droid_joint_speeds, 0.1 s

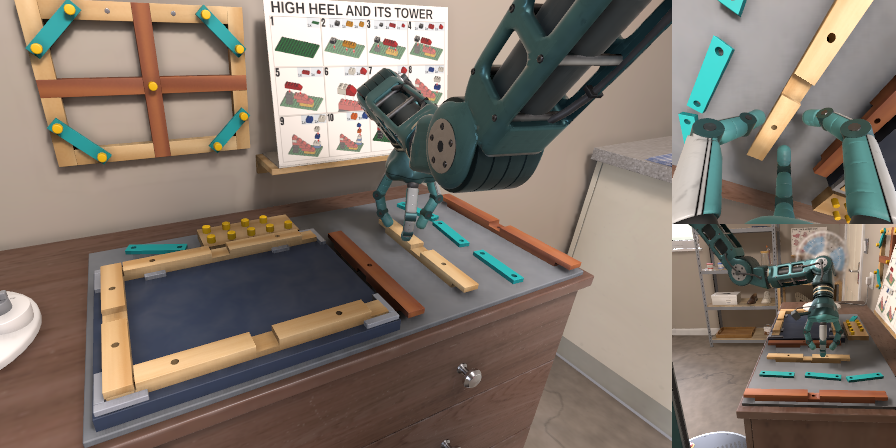R joints 36 29 69 -39 -91 -102, 421 -332 51, 0 0 -100, 45 89 0, 51, tips 0 -34 152, 29 17 152, -29 17 152. Torso joints 807. Base. Camera 102 296 386, 55 -71 -44, -78 -62 3

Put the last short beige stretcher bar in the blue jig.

[0.00, -0.01, -0.10, 0.00, 0.08, 0.07, 0.65, 0.000, 0.000, 0.000, 0.000, 0.000, 0.000, 0.000, 0.000, 0.000, 0.000, 0.000, 0.000, 0.00]
